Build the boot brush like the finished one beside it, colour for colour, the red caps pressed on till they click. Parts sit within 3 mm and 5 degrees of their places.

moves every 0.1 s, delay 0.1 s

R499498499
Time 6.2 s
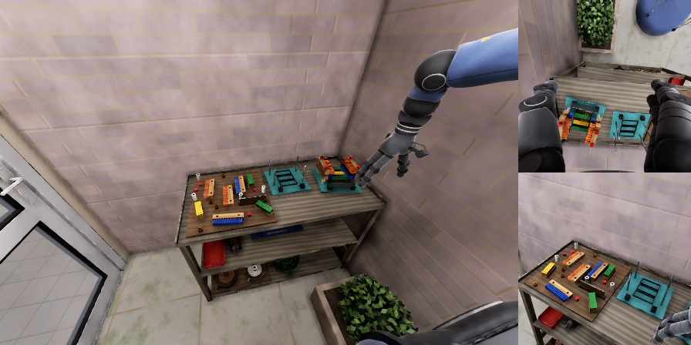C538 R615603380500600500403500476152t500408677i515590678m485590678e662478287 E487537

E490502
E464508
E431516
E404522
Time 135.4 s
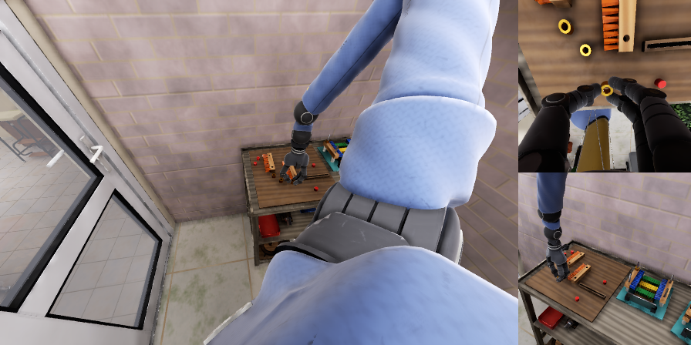C545 R542660401499600500600501503008t500484676i515515678m485514678e588476377 E454544

R547484537500501500500e511492488
R547484537
R548484537
R548483537
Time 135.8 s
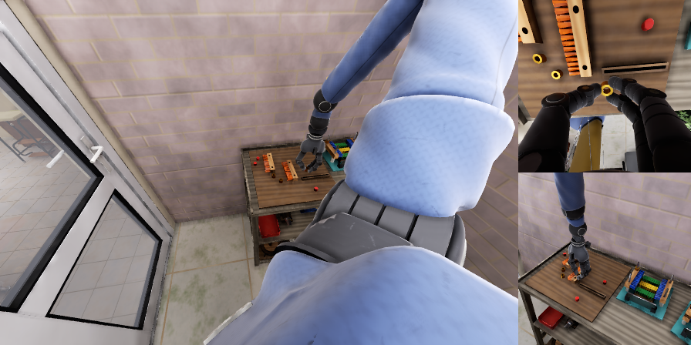C545 R565653420498600500600502503008t500484676i515515678m485514678e594471369 E454544

R548483536501501499500
R548483537
R547484537e502507505
R547484537500501499500
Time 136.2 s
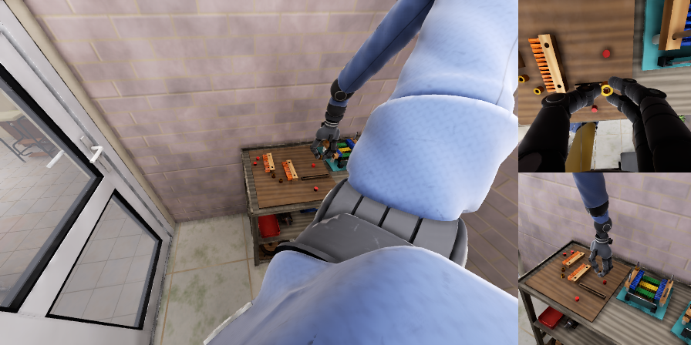C545 R586646437499600500600501502008t500484676i515515678m485514678e597471367 E454544

R546484535
R541486531
R534488525
R525491518
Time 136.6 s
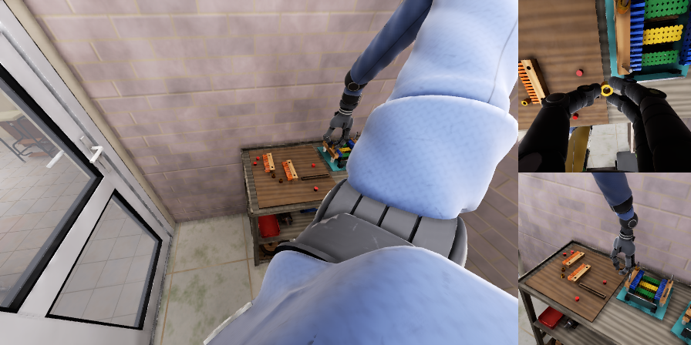C545 R603641450499600500600501501008t500484676i515515678m485514678e598473368 E454544

R517494511
R509497505
hold
R500498499
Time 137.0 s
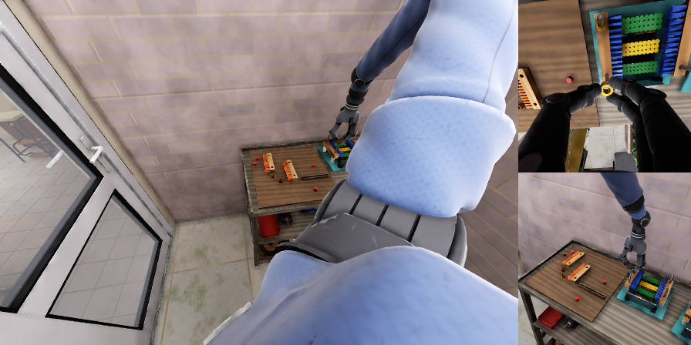C545 R611639456499600500600501501008t500484676i515515678m485514678e598475370 E454544

hold
hold
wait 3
R500503498501500499500
R501507498501500498500
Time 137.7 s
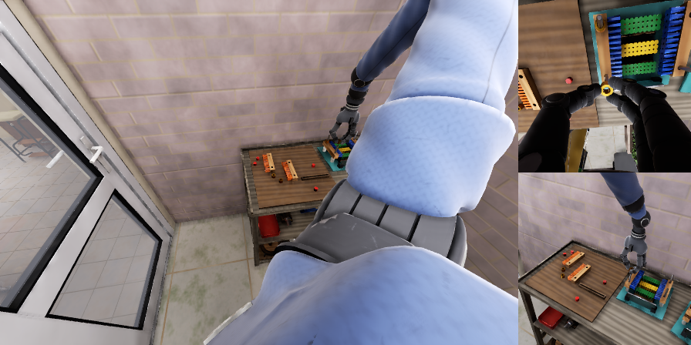C545 R611639456500600500600500501008t500484676i515515678m485514678e598475370 E454544

R501509499
R500510499
R500517498
R500523498
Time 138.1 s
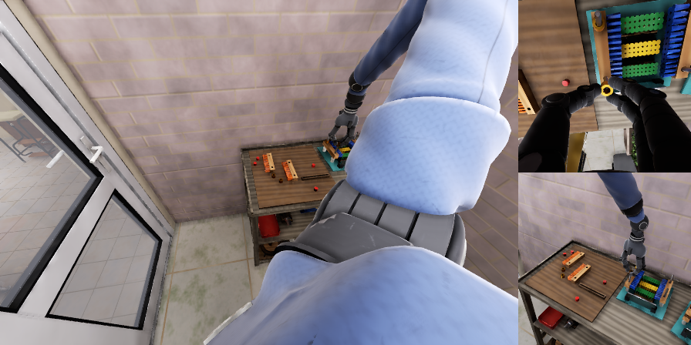C545 R611646456501600501600499501008t500484676i515515678m485514678e598479373 E454544

R500525498
R500522499
R499516498
R500508498
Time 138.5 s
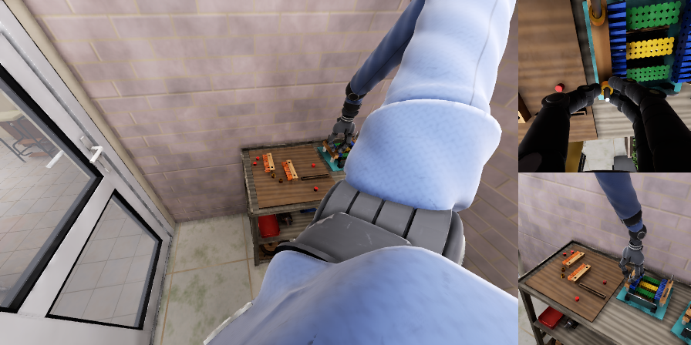C545 R611656456501600501600499501008t500484676i515515678m485514678e600486376 E454544

R500502498
hold
hold
Rt500506498i500494498m500494498
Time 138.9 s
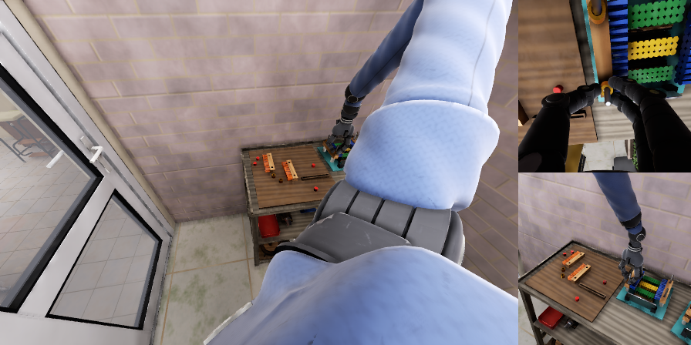C545 R611657456501600501600499501008t500484676i515515678m485514678e600487377 E454544

R500497499t500502499i500498499m500498499
Rt500499500i500501500m500501500
R500497498t500498500i500502500m500502500
R500491498t500497500i500503500m500504500
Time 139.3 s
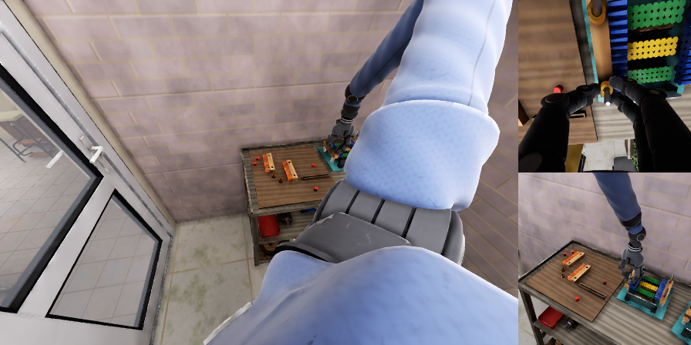C545 R611657456501600501600499501011t500482677i515516678m485515678e600487377 E454544

R500481499t500496500i500504500m500504500
R500467499t500493500i500507500m500508500
R496457497500501500500t500495500i500505500
R479466488500508500500m500504500
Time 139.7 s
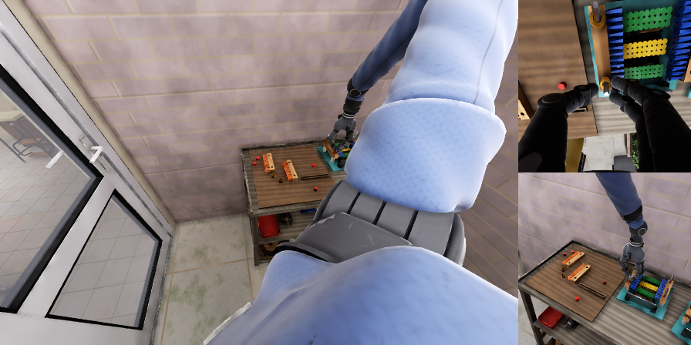C545 R611648456501600501600499501022t500477677i515521678m485521678e599482374 E454544

R460483479500516501500
R449501474500523501500
R447510474500527501500
R448514474500530501500
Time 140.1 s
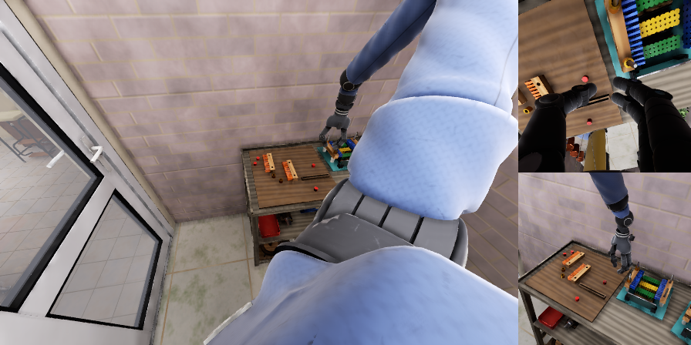C545 R592643447501600502595500470025t500475677i515523678m485523679e601474368 E454544

R450513474500532501500
R452511475500533501500
R453511476500532501500
R454511476500532501500
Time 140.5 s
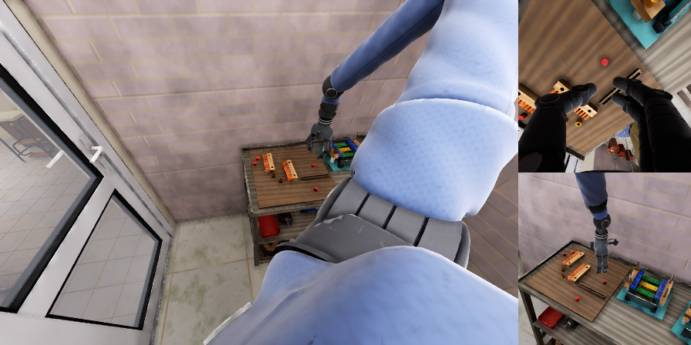C545 R573649438500600502574501433025t500475677i515523678m485523679e605478368 E454544

R454512476500532501500e507525513
R452512475500533501500e504527515
R450512475500532500500
R450513474499530500500
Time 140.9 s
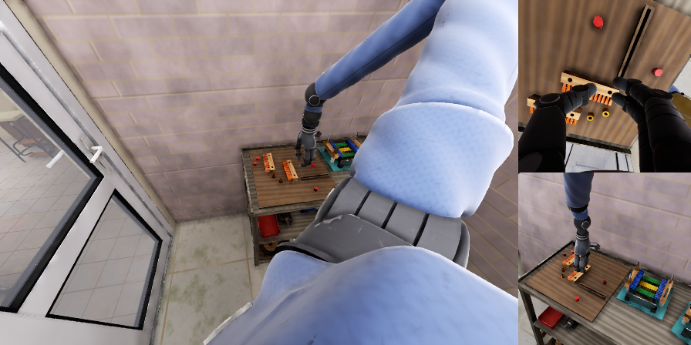C545 R550655426500600502530502404026t500475677i515523678m485523679e608490374 E454544

R451512475500527501500
R458511478500521501500e496529519
R467508481500515501500e492521516
R477505487500509500500e494516512
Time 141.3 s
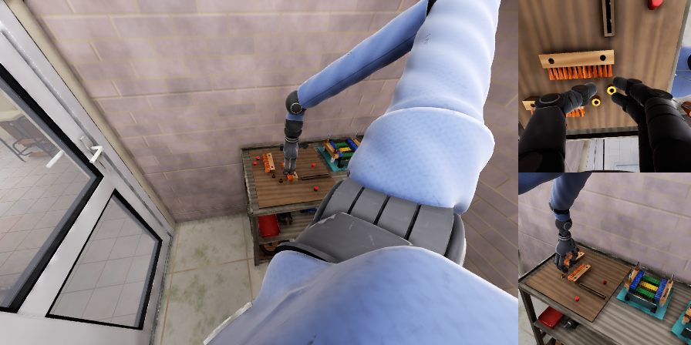C545 R534660418500600501500501400026t500475677i515523678m485523679e607499380 E454544

R486502492500505500500e496512508
R494500496
hold
hold
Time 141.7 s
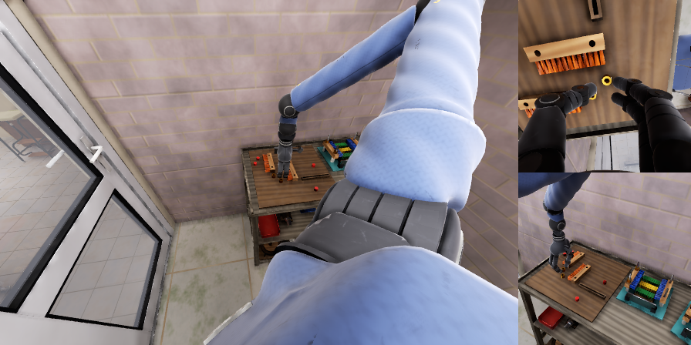C545 R529662415500600501493501400026t500475677i515523678m485523679e604503384 E454544

R500507498500500501500
R499517497
R500525498
R500525499500500501500
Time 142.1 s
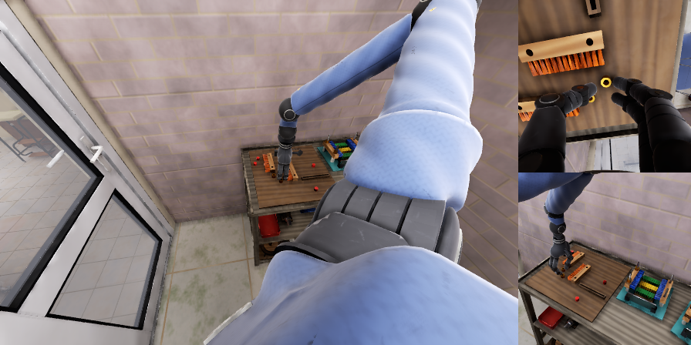C545 R528668415500600501493501400026t500475677i515523678m485523679e605508386 E454544

R500521498
R500512498
R500505498
hold
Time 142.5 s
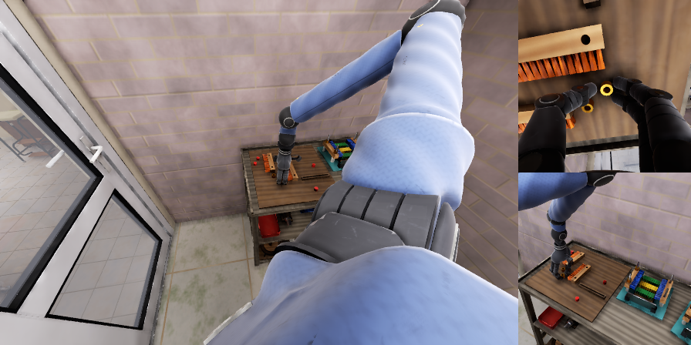C545 R528675415499600501493500400026t500475677i515523678m485523679e605514388 E454544

hold
Rt500505500i500495500m500495500
Rm500494500
Rt500505500i500494500m500494500
Rt500505500i500494500m500494500
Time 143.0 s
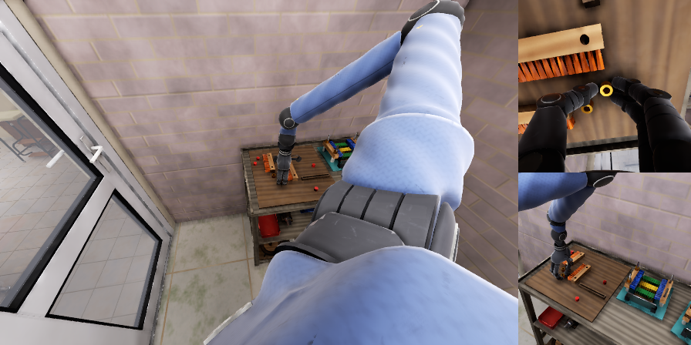C545 R529675415499600501493501400018t500479677i515519678m485519679e605514388 E454544

Rt500505500i500494500m500494500
Rt500502500i500494500m500494500
Rt500503499i500498499m500498499
Rt500506497i500496498m500496498
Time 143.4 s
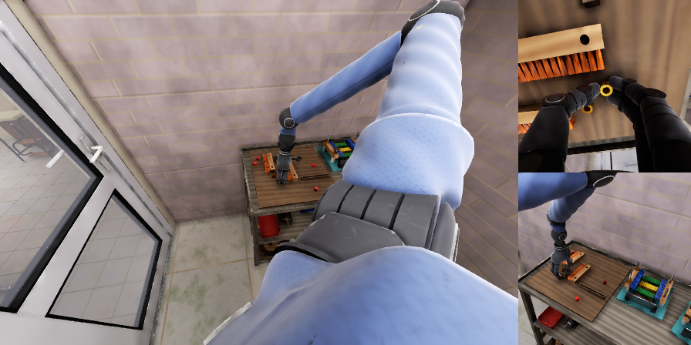C545 R528675415499600501493501400011t500482677i515516679m485515679e605514388 E454544

Rt500511495i500494496m500494496
Ri500492497
Rt500510496i500491497m500493497
hold
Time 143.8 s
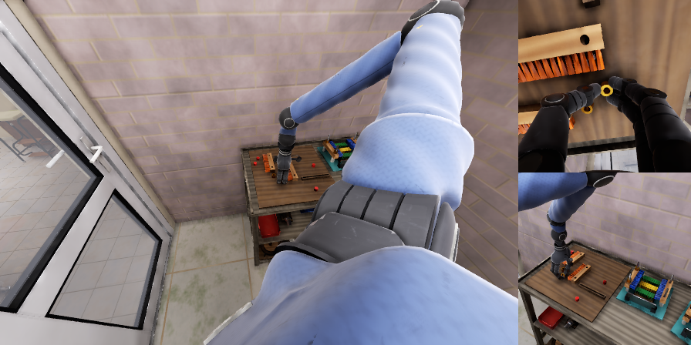C545 R529675415499600501493501400009t500483676i515515678m485514678e605514388 E454544

R500497499t500509497
R500490499
R503482500e498484495
R516475504500503500500e489460490
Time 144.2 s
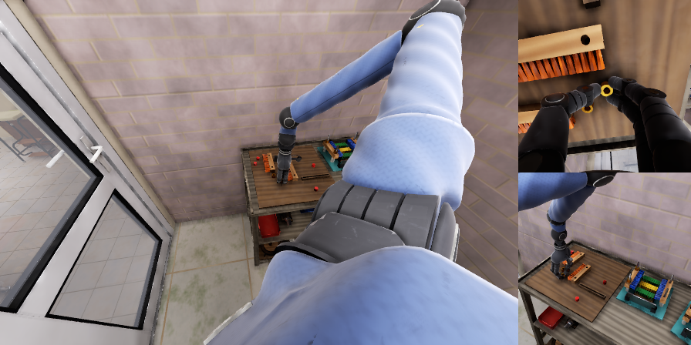C545 R529673415499600501493501400008t500483676i515515678m485514678e605511386 E454544

R531471510500505499500e490450484
R544473515500508500500e504461478
R552480518499510500500e516477477
R557484521499512500500e518484479
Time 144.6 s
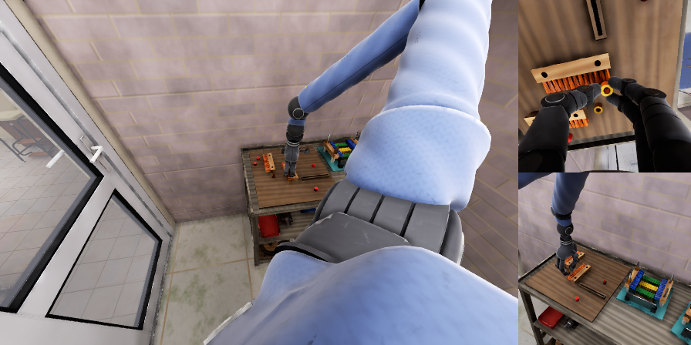C545 R543663420499600501484501401008t500483676i515515678m485514678e606493378 E454544

R558484521500514499500e515486481
R558483521500515499500e513487482
R557483520500516499500
R558482521500517499500
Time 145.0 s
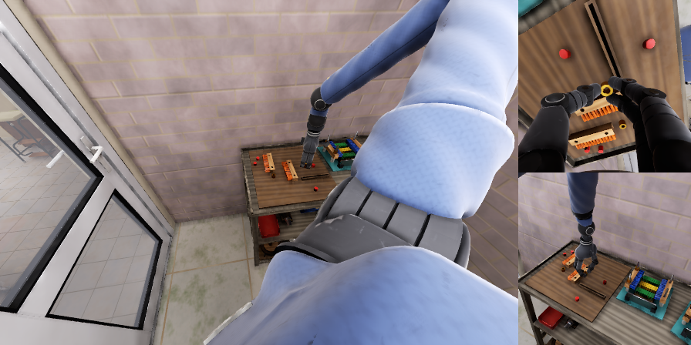C545 R565657429499600500467500406008t500483676i515515678m485514678e611487370 E454544

R558483521501518499500
R557483521501518499500
R558483521500518499500
R557483520500518500500
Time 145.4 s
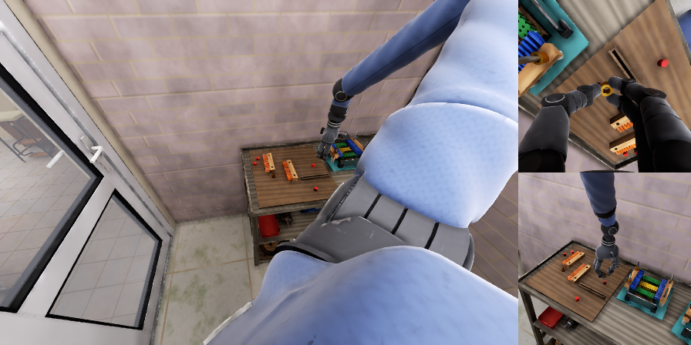C545 R590650439499600501443500418008t500483676i515515678m485514678e616484363 E454544

R558484520500518500500
R558486521500517499500e507510501
R559489522500517499500e506514505
R558491521501516499500i500491496m500494498
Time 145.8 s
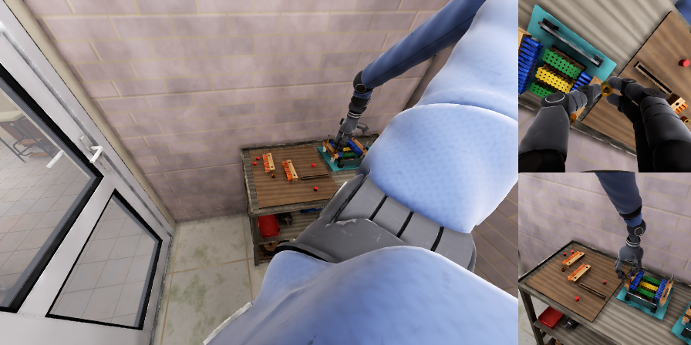C545 R615644448499600500424499435008t500483676i515515678m485514678e620485360 E454544

R559491521501515499500
R558491520500514499500
R555491520500512499500
R547492517501509499500
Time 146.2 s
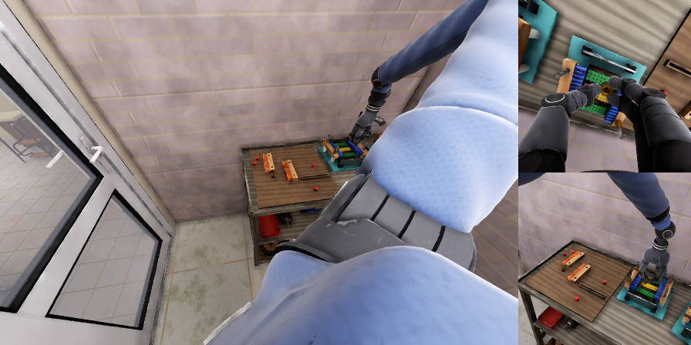C545 R640641458499600500411499454008t500483676i515515678m485514678e623491362 E454544

R538493513501507499500
R527495508
R516497505500502499500
R507498502
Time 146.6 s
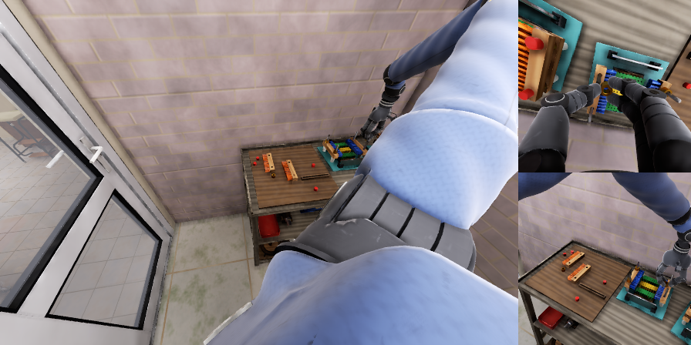C545 R658638465499600500407499464008t500483676i515515678m485514678e624499365 E454544

hold
R500498498501500499500
hold
hold
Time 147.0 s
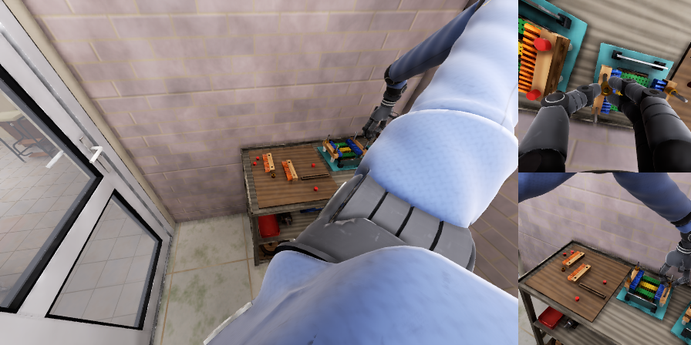C545 R659639465499600500406500465008t500483676i515515678m485514678e624499365 E454544

hold
hold
R501501499500500501500
R502503499
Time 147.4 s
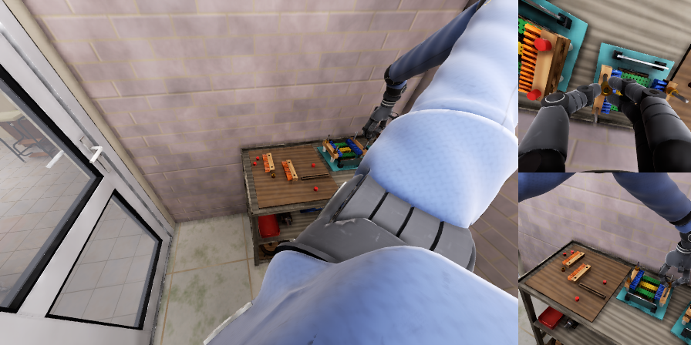C545 R659639465499600501406500465008t500483676i515515678m485514678e624499366 E454544

R502505498
R500504498
R499506498
R499509498
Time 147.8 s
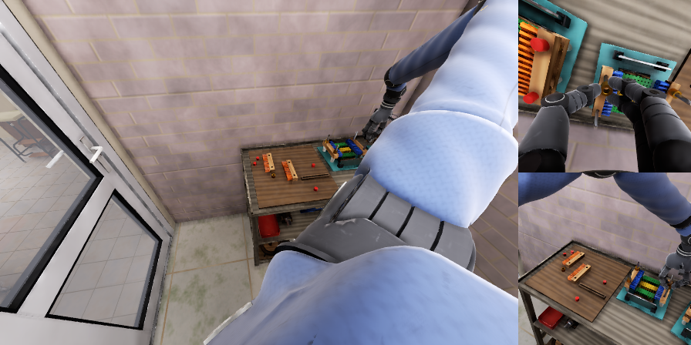C545 R659641465499600500406499465008t500483676i515515678m485514678e625501366 E454544

R500516498
R500523498
R500526498
R500522499
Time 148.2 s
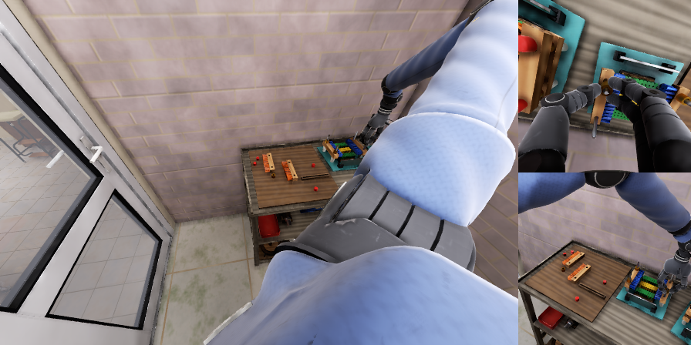C545 R660650465499600500406499465008t500483676i515515678m485514678e626506368 E454544

R500515498
R500508498
R499502498
hold
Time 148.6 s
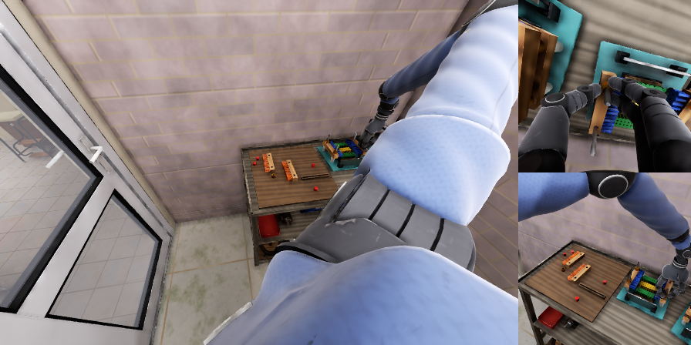C545 R660657465499600500406499465008t500483676i515515678m485514678e627511369 E454544

Rm500495499
hold
Rt500507497i500493497m500496499
Rt500502499i500498499m500499499
R500497498t500499500i500501500m500501500
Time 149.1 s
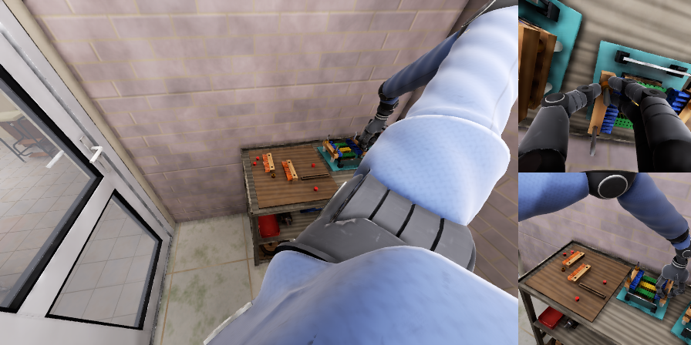C545 R660657465499600500406499465009t500483676i515515678m485514678e627511369 E454544

Rt500498500i500502500m500502500
R500496499t500497500i500503500m500503500
R500490499t500496500i500504500m500504500
R500481499t500494500i500506500m500508500
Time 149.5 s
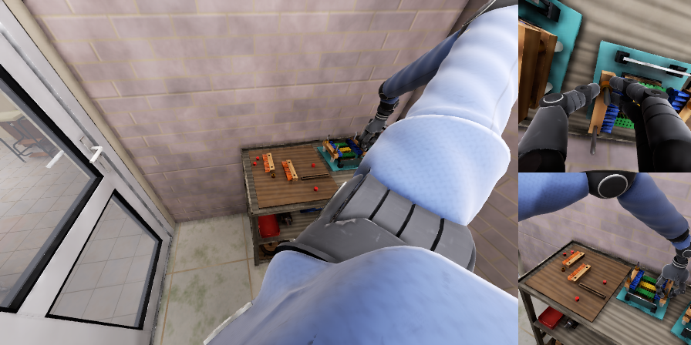C545 R660656465499600500406499465014t500480676i515518678m485516678e627511369 E454544

R499465498m500506500
R495454497t500497500
R475462491m500502500
R453479485
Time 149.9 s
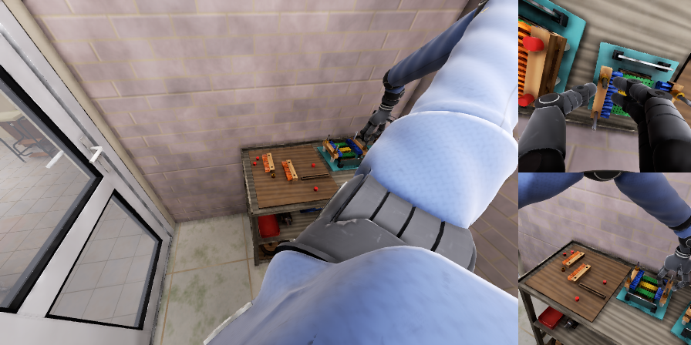C545 R655640464499600501406499465025t500475677i515523678m485523678e625499364 E454544

R441492482e495483494
R439498481
R438501481
R438500481500500500500
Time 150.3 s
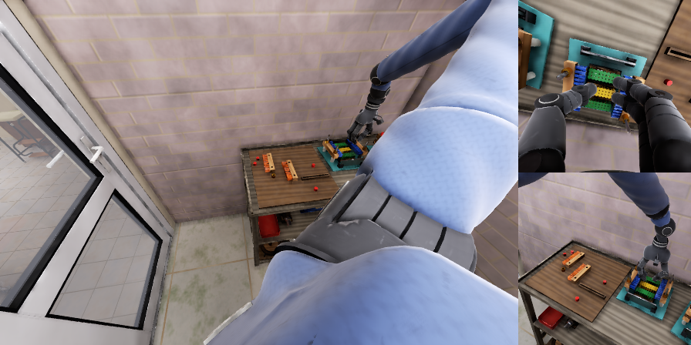C545 R630639457500600501406500465026t500475676i515523678m485523678e624490360 E454544

R437501480
R438502480
R438506481
R439510481e496510511
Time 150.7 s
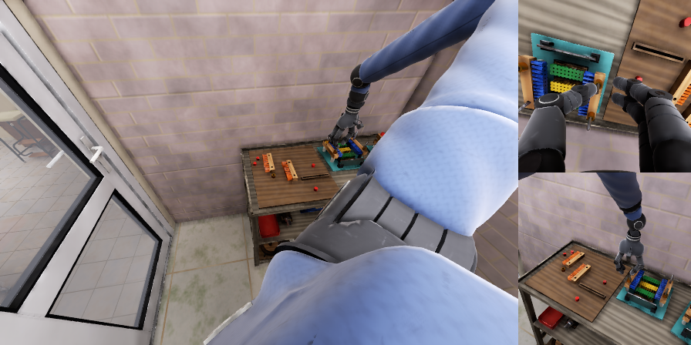C545 R607641450500600501406501465026t500475676i515523678m485523678e624487359 E454544

R440512481e495512514
R440513481
R439513481
R440513481
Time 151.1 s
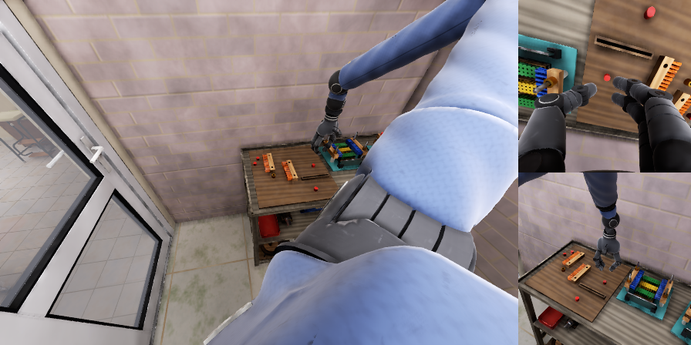C545 R581647442500600501406500465026t500475676i515523678m485523678e622491363 E454544

R439513481500499500500
R439512481e492528523
R439513480e490531525
R442512481e491535525
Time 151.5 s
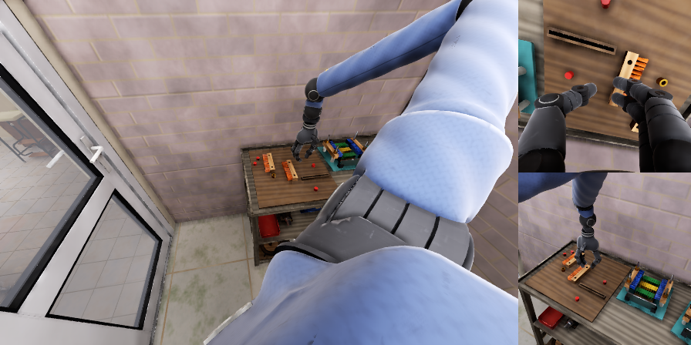C545 R555653434501600501406501465026t500475676i515523678m485523678e619500371 E454544

R453509485e492532521
R463507488
R468506489e498531514
R469505490e496530514
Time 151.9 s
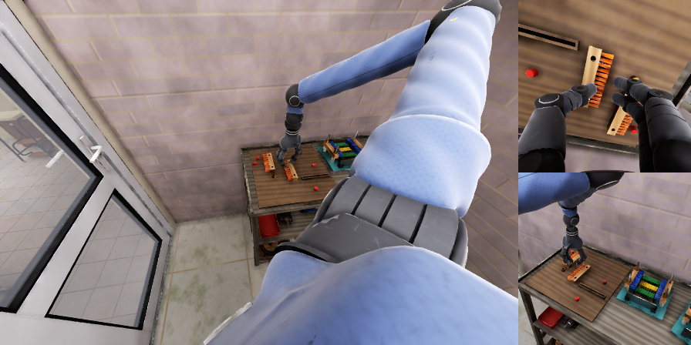C545 R534658428501600501406501465026t500475676i515523678m485523678e615515381 E454544

R471506490e488519515
R473505491
R478503493
R484502494
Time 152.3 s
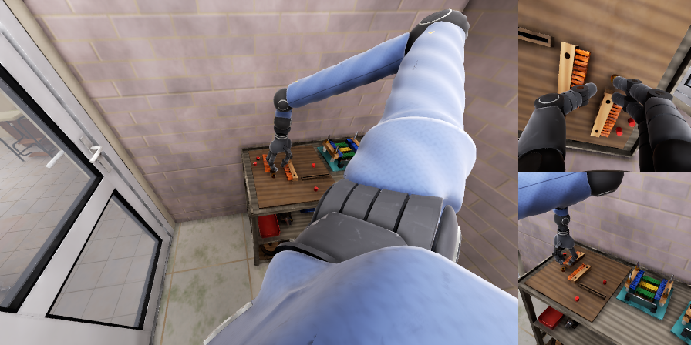C545 R523661424501600501407501464026t500475676i515523678m485523678e608518387 E454544

R492500496
hold
R500498499
hold
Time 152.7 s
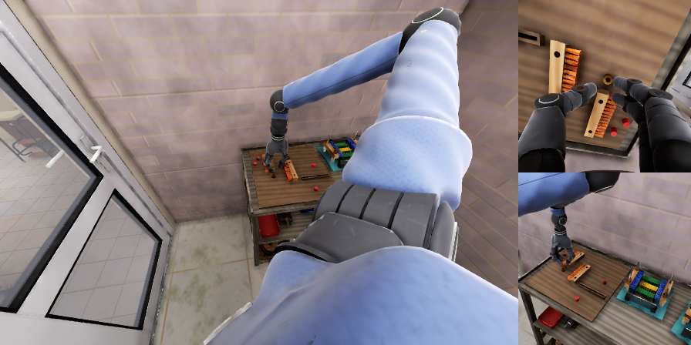C545 R520661424500600501407500465026t500475676i515523678m485523678e607518388 E454544

hold
R498508498
R497517497500501501500
R498524497
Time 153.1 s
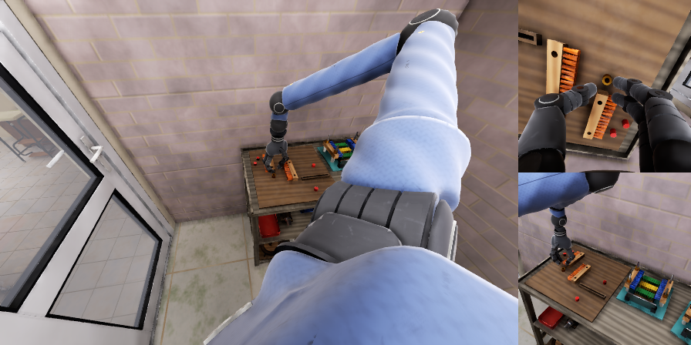C545 R520665424500600500406500465026t500475676i515523678m485523678e605520390 E454544

R500527498
R501522498
R500513499
R500505499
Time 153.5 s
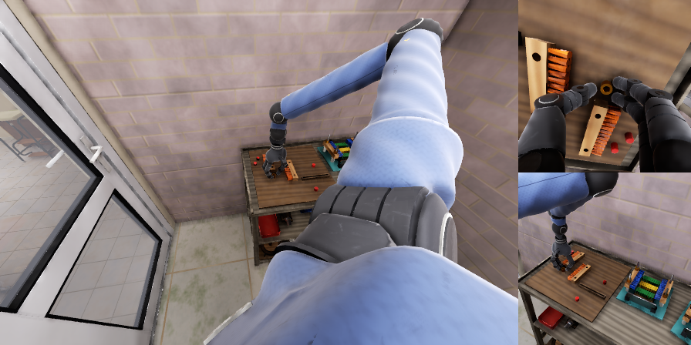C545 R520675423499600500406499465026t500475676i515523678m485523678e602523392 E454544

hold
hold
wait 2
Rt500505500i500495500m500495500
hold
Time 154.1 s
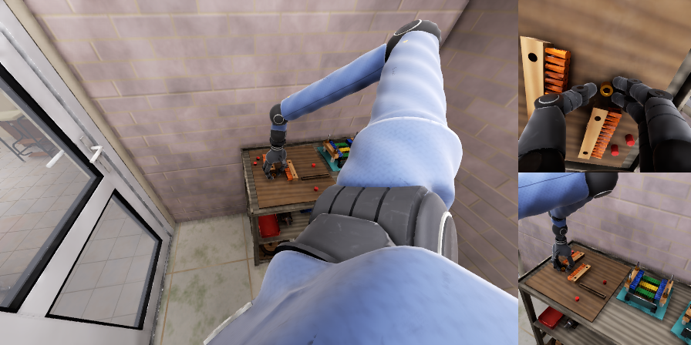C545 R519675423499600500406499465026t500475676i515523678m485523678e602523392 E454544

R500498498t500505500i500495500m500495500
Rt500505500i500495500m500495500
Rt500505500i500495500m500495500
Rt500505500i500495500m500495500
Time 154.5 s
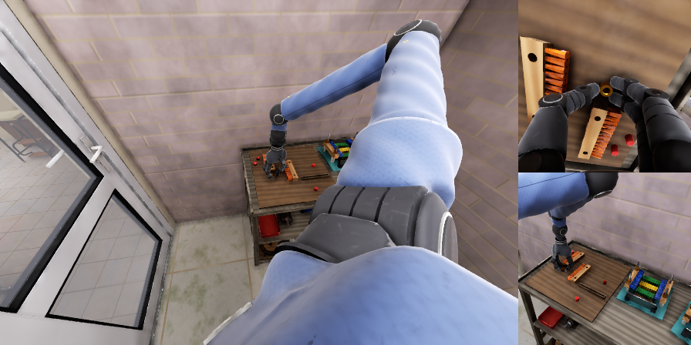C545 R519675423499600500406499465015t500481676i515518678m485518678e602523392 E454544

Rt500499500i500495500m500499500
Rt500502499i500498499m500497499
Rt500506497i500496498m500495498
Rt500510496i500495497m500493497
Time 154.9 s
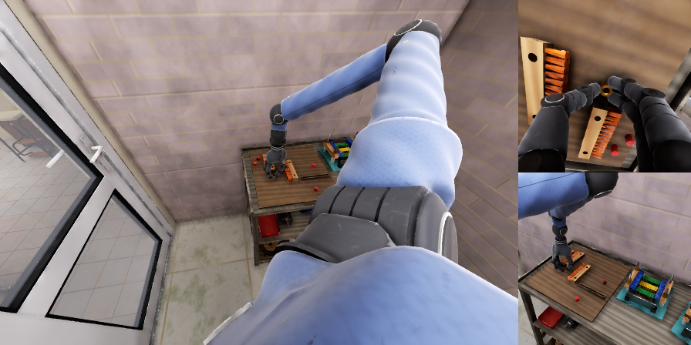C545 R519675423499600500406499465011t500482677i515514678m485516679e602523392 E454544

Rt500508497i500496498m500495498
Rm500495498
R500494499
R500486499
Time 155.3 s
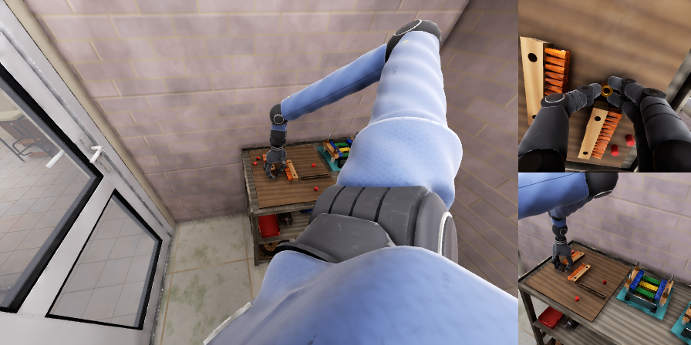C545 R520675423499600500406499465009t500483676i515514678m485516678e603523392 E454544

R505481501e514506493
R513480505e526513488
R519482508e525510487
R523485510t500508497i500494498m500493497e511490490
